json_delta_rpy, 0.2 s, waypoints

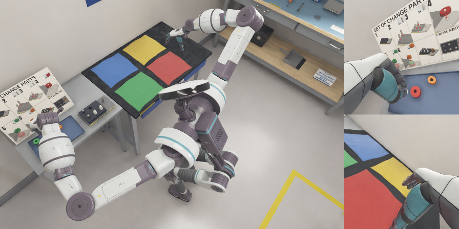R 544 -630 959, 0 0 -100, 100 0 0, 119, tips 21 -14 152, 30 130 154, 6 130 155. L 816 420 951, 1 1 -100, -98 -22 -1, 4, tips 22 -43 152, 30 -61 153, 6 -74 155. Base. Camera -53 646 2158, 21 -50 -84, -87 -48 7

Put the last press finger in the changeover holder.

{"right": {"position": {"x": 0.0, "y": -0.1, "z": 0.2}, "thumb": {"thumb_x": 0.0, "thumb_y": 0.1, "thumb_z": 0.0}}, "left": {"position": {"x": -4.7, "y": -35.9, "z": 0.0}, "rotation": {"roll": -0.1, "pitch": 0.2, "yaw": -0.1}, "grip": 0.00, "thumb": {"thumb_x": -2.0, "thumb_y": -13.9, "thumb_z": -4.9}, "index": {"index_x": -0.5, "index_y": 2.2, "index_z": -1.1}, "middle": {"middle_x": 1.0, "middle_y": 12.1, "middle_z": -5.2}}, "base": {"forward": -0.1, "left": 0.0, "turn_left": 0.0}}
